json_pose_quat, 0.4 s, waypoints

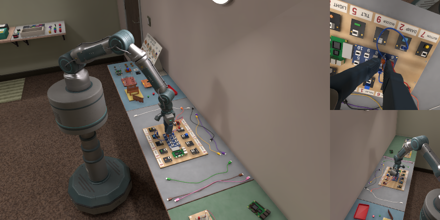R 285 -570 70, 0 0 -100, 39 92 0, 13. Base. Camera -499 -1428 1063, 54 60 -58, 73 -68 -3
{"arm": {"position": [0.285, -0.570, 0.070], "rotation": [0.002, 0.198, 0.980, 0.000], "gripper": 0.013}, "base": [0.000, 0.000, 0.000]}

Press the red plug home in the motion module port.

{"arm": {"position": [0.286, -0.568, 0.080], "rotation": [0.001, 0.198, 0.980, 0.001]}}
